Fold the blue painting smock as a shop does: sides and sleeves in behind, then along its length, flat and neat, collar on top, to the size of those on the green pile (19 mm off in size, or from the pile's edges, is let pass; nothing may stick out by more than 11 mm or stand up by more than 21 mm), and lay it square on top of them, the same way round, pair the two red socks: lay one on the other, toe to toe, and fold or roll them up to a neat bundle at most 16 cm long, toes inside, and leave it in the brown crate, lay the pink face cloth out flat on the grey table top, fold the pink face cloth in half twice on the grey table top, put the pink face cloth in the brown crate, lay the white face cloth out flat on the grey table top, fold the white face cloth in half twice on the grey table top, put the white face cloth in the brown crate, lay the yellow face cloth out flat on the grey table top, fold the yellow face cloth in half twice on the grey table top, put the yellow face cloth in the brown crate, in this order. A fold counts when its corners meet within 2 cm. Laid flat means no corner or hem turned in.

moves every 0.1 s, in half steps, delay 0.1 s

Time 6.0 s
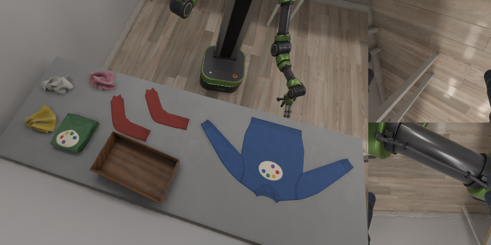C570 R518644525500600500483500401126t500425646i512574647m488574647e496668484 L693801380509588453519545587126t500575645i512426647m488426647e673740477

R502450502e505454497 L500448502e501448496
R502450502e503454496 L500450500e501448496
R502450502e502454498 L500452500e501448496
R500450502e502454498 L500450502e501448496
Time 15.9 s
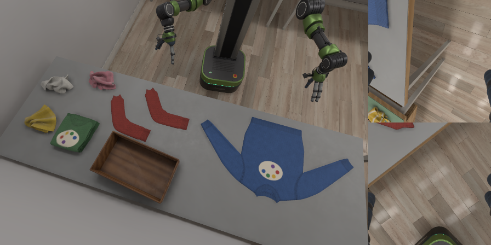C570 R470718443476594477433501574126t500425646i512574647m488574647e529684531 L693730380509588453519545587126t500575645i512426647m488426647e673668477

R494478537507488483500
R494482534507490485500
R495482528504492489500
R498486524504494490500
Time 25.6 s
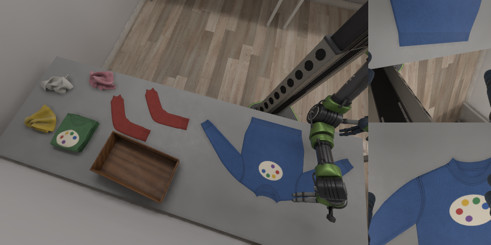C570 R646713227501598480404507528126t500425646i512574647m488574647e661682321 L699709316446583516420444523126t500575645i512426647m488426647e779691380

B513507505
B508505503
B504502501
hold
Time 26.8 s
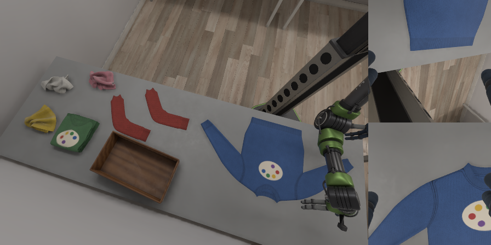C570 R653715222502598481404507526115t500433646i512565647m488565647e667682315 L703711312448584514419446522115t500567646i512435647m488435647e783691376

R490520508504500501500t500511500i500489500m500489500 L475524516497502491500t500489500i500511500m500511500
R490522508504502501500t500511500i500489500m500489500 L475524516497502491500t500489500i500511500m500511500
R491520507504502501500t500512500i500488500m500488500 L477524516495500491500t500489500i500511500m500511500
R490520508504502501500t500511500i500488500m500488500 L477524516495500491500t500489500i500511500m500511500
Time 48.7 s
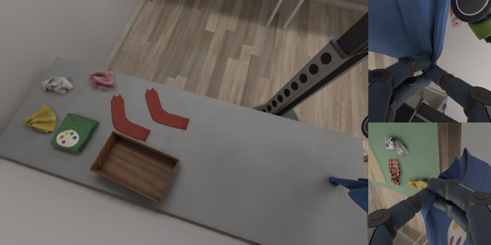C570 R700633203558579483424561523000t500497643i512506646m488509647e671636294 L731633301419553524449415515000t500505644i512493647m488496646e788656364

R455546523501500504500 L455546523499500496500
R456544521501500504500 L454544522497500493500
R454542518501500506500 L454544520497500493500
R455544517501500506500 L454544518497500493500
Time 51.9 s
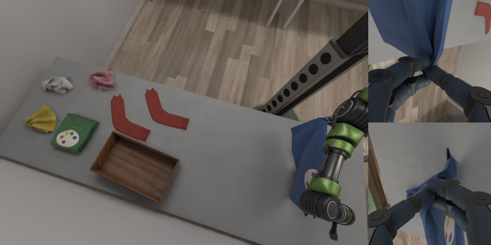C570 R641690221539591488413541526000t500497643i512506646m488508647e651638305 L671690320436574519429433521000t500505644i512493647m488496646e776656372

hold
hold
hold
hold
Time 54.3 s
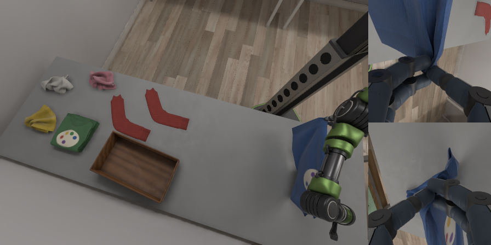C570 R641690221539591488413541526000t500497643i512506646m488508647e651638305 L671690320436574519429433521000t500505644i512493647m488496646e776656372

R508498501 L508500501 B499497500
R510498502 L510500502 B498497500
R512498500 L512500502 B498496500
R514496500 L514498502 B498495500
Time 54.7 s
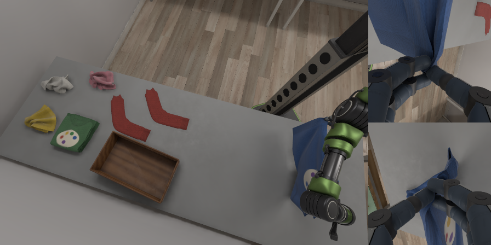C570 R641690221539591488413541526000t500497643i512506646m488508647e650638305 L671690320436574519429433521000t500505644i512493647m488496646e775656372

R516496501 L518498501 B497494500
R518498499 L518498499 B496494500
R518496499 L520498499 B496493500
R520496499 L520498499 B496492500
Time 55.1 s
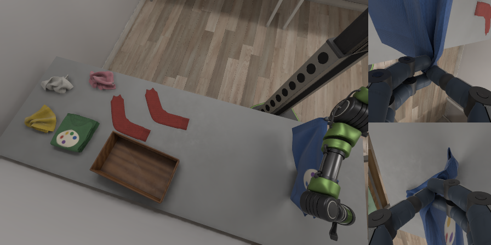C570 R641690221539591488413541526000t500497643i512506646m488508647e649639306 L671690320436574519429433521000t500505644i512493647m488496646e774657373

R523496498 L523498498 B496492500
R527498497 L525498498 B495491500
R529498497 L529498497 B495490500
R529498499 L529500499 B495490500
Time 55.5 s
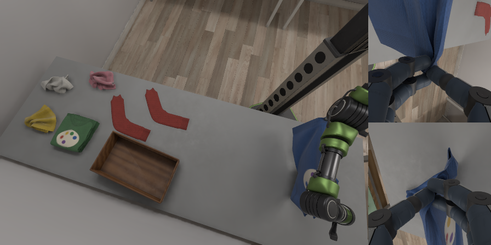C570 R640690221539591488412541526000t500497643i512506646m488508647e647640307 L671690320436574519429433521000t500505644i512493647m488496646e771657375

R529498499 L529500499 B494490500
R531496497 L531500497 B494489500
R533496498 L533498498 B494488500
R535498496 L535498496 B494488500
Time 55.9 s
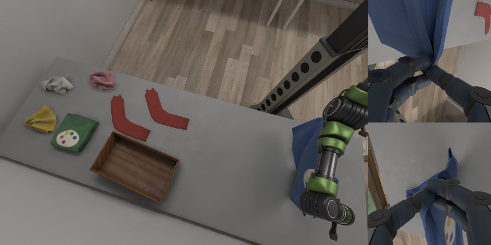C570 R640690221539591488412541526000t500497643i512506646m488508647e644641309 L671690320436574519429433521000t500505644i512493647m488496646e768657378

R536498494 L536498494 B493487500
R538498494 L537500496 B493487500
R537496496 L537500496 B493487500
R539496497 L539498497 B493486500
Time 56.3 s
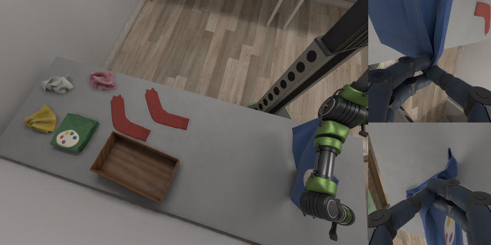C570 R640690221539591488412541526000t500497643i512506646m488508647e641643310 L671690320436574519429433521000t500505644i512493647m488496646e763658380

R539496495 L539498495 B492485500
R539498495 L539498497 B492486500
R539498497 L539500497 B492486500
R541498497 L543498497 B492485500
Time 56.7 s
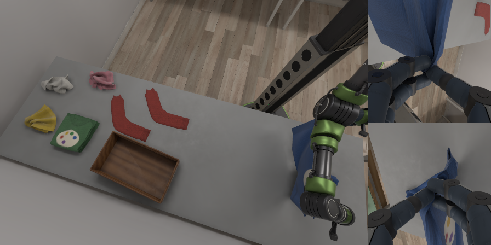C570 R640690221539591488412541526000t500497643i512506646m488508647e637644312 L671690320436574519429433521000t500505644i512493647m488496646e758658383

R544496493 L543498495 B492485500
R544498493 L542498493 B492485500
R544498493 L542500493 B492485500
R541498495 L542500493 B492484500
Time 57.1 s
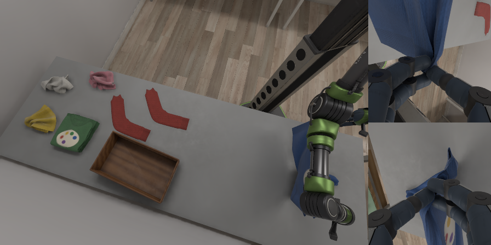C570 R640690221539591488412541526000t500497643i512506646m488508647e633645314 L671690320436574519429433521000t500505644i512493647m488496646e752658386

R541496495 L543498497 B492485500
R541496495 L541498497 B492485500
R543498495 L543500495 B492485500
R543498495 L543500495 B492485500
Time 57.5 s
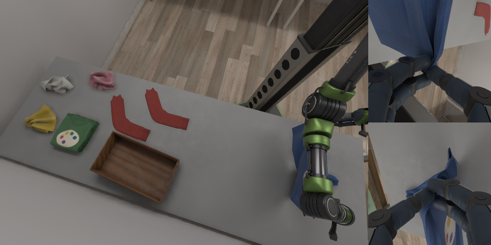C570 R640690221539591488413541526000t500497643i512506646m488508647e627645316 L671690320436574519429433521000t500505644i512493647m488496646e744658389

R541498495 L541500495 B492485500
R541496495 L541498495 B492485500
R539496495 L539498495 B492485500
R539496495 L539498495 B493486500
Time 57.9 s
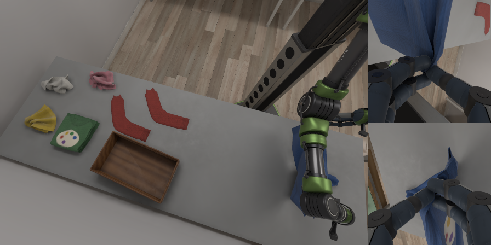C570 R640690222539591488412541526000t500497643i512506646m488508647e624646317 L671690320436574519429433521000t500505644i512493647m488496646e739658390

R539498495 L539498497 B493486500
R539498495 L539498495 B493487500
R538498494 L538498494 B493487500
R535496496 L537498496 B493487500
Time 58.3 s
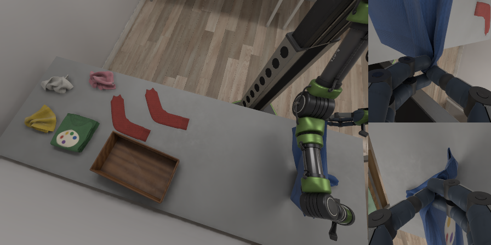C570 R640690221539591488412541526000t500497643i512506646m488508647e619646318 L671690320436574519429433521000t500505644i512493647m488496646e733658391

R535496496 L535500498 B493487500
R533496498 L533500498 B494488500
R533498498 L531500497 B494489500
R533498498 L531498497 B494489500
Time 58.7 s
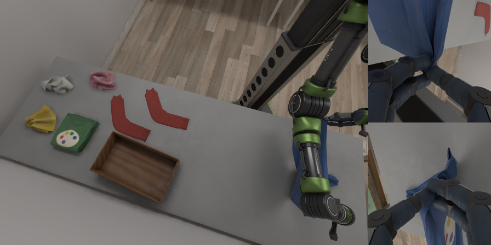C570 R640690221539591488413541526000t500497643i512506646m488508647e615646318 L671690320436574519429433521000t500505644i512493647m488496646e727658392

R531498497 L531498497 B494490500
R527496497 L529498499 B495491500
R527496499 L527500499 B495491500
R525498498 L525500498 B496491500
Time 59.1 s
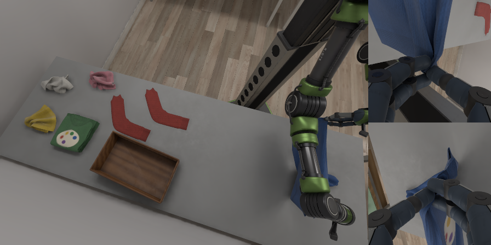C570 R641690221539591488412541526000t500497643i512506646m488508647e612645319 L671690320436574519429433521000t500505644i512493647m488496646e722658392

R523498498 L523500498 B496492500
R521498497 L521498497 B496493500
R520498499 L518498499 B496494500
R518498501 L518498501 B497494500
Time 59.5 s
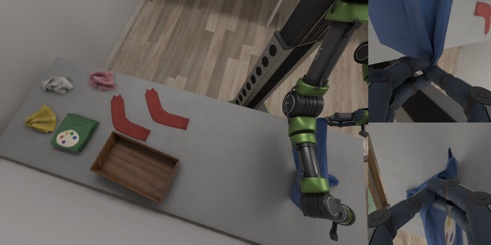C570 R641690221539591488413541526000t500497643i512506646m488508647e610645319 L671690320436574519429433521000t500505644i512493647m488496646e719658392

R514496500 L516498501 B498495500
R512498500 L514498500 B498496500
R510498500 L510498500 B498497500
R510498502 L510500502 B498497500
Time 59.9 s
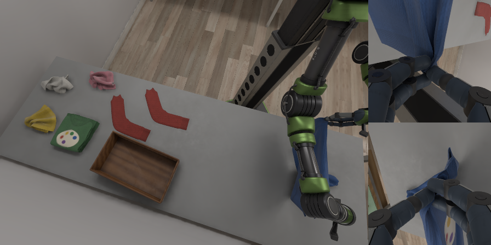C570 R641690221539591488413541526000t500497643i512506646m488508647e608645319 L671690320436574519429433521000t500505644i512493647m488496646e716658392

R508496503
R506496503 L506498503 B500499500
L504498503
hold
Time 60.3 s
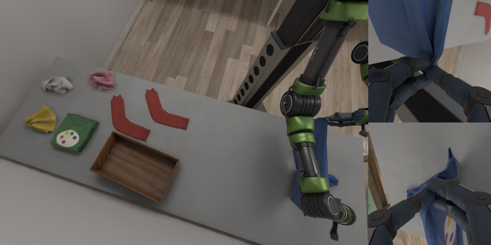C570 R641690221539591488413541526000t500497643i512506646m488508647e608645319 L671690320436574519429433521000t500505644i512493647m488496646e715658392

hold
hold
hold
hold
hold
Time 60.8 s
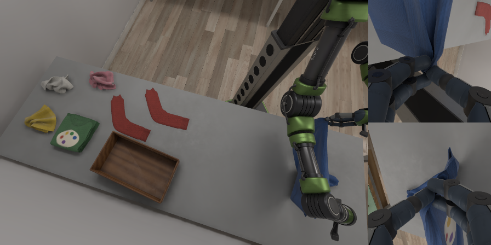C570 R641690221539591488413541526000t500497643i512506646m488508647e608645319 L672690320436574519429433521000t500505644i512493647m488496646e715658392

R502496502e501504496 L502498502e501506496
Re501512496 Le501512496
Re501518496 Le501520496
Re501524496 Le501526496
Re501530496 Le501532496
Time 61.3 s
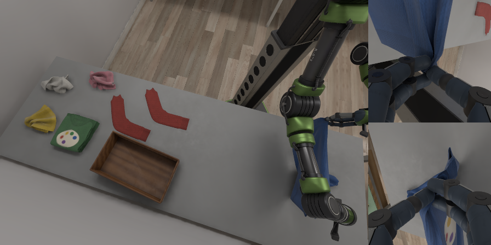C570 R641690221539591488413541526000t500497643i512506646m488508647e608647319 L672690320436574519429433521000t500505644i512493647m488496646e715660392

Re499534494 L500496502e501538496
Re499538494 Le501542494
R500496502e499542492 Le501546492
Re499544492 L501498504e501548492
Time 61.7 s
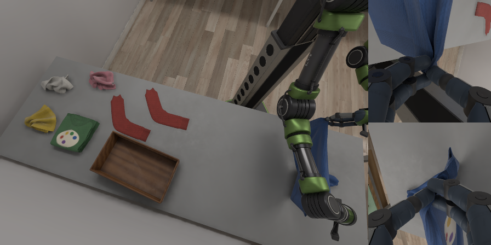C570 R641690221539591488413541526000t500497643i512506646m488508647e608655319 L672690320436574519429433521000t500505644i512493647m488496646e716668391

Re500544490 Le502550490
Re500544488 Le500550490
Re500544488 Le500550488
Re500542486 Le500550486
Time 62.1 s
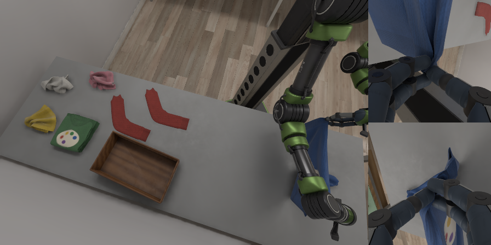C570 R641690221539591488412541526000t500497643i512506646m488508647e608661318 L672690320436574519429433521000t500505644i512493647m488496646e716675391

Re500542486 Le501548484
Re500540486 Le501546484
Re500536486 Le501544484
R502498502e500532486 L500500502e501538484
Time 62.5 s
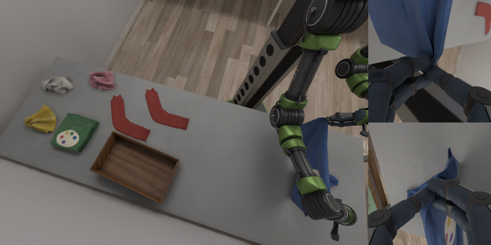C570 R641690221539591488413541526000t500497643i512506646m488508647e607669316 L672689320436574519429433521000t500505644i512493647m488496646e716684389

Re500526488 Le500532486
Re500522490 Le500526488
L501500504
R499500504e499512494 Le501514492
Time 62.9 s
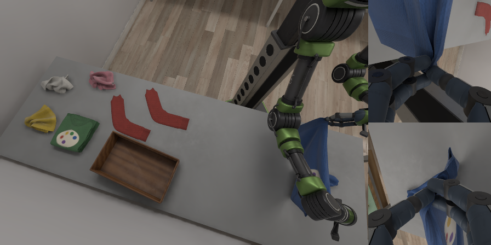C570 R641690221539591488413541526000t500497643i512506646m488508647e607675314 L672690320436574519429433521000t500505644i512493647m488496646e716690386

hold
L502500502
hold
hold
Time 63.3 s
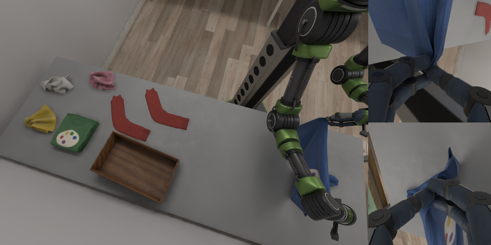C570 R641690221539591488413541526000t500497643i512506646m488508647e607676314 L672690320436574519429433521000t500505644i512493647m488496646e716692386

hold
R502498502
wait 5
R485514507500500502500 L485514507498500498500
R470528511501500504500 L469530513499500496500
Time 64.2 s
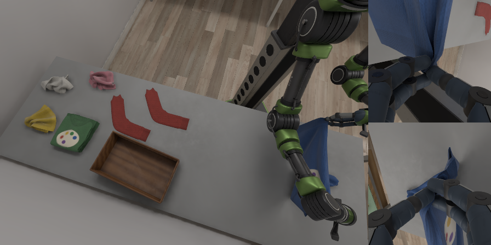C570 R641690221539591488413541526000t500497643i512506646m488508647e607676314 L672690320436574519429433521000t500505644i512493647m488496646e716692386

R459540515501500504500 L458540517497500493500
R457540515501500506500 L457542517497500491500
R455540515501500506500 L457542517497500491500
R457540515503500507500 L457542515497500493500
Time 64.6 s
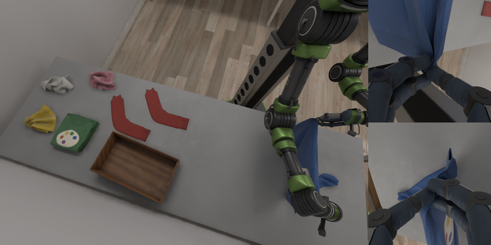C570 R634697223536592489411538526000t500497643i512506646m488508647e605678316 L664697322439577518426437522000t500505644i512493647m488496646e715693389

R457542515503500507500 L457542515497500493500
R457542513 L457542517497500493500
R457540513501500506500 L457540517497498493500
R457540515501500506500 L457540517497498493500
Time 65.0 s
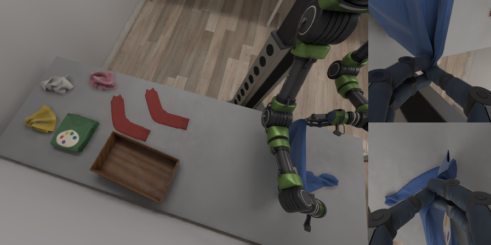C570 R626705225533594490410535527000t500497643i512506646m488508647e603679319 L656705324443580517423440523000t500505644i512493647m488496646e714693393

R457540515501500506500 L457542517497500491500
R457542515503500507500 L457542517497500491500
R457540515 L457542515497500493500
R459540513501500506500 L459540515497500493500
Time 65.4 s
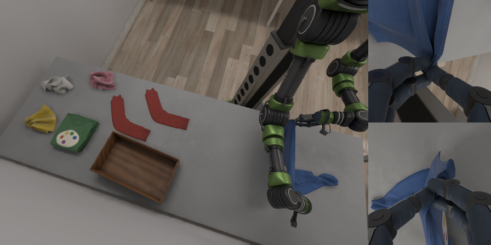C570 R618713228530595491409531527000t500497643i512506646m488508647e601680321 L648713326447583516420445523000t500505644i512493647m488496646e714693395

R457540515501500506500 L459540515495500491500
R459538515503500509500 L457540517496500489500
R459538515 L457540517494500487500
R459540515503500509500 L457538517494500487500
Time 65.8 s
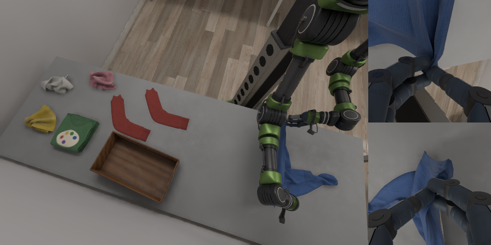C570 R609721230526596492408527527000t500497643i512506646m488508647e599681323 L639721329453587514416451525000t500505644i512493647m488496646e713693396

R459540515 L457538517496500487500
R459540515501500508500 L457538517496498487500
R459538515501500508500 L457540517496498487500
R459538515503500509500 L457540517494500487500
